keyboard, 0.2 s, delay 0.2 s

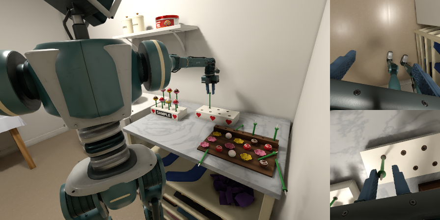R 304 326 1063, 8 100 3, 76 -5 -64, 28. L -699 239 779, 0 100 0, 92 0 38, 110. Base. Camera 508, -3 38 92, 100 8 0

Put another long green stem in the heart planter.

R> d3 r29 s8 k1 e1
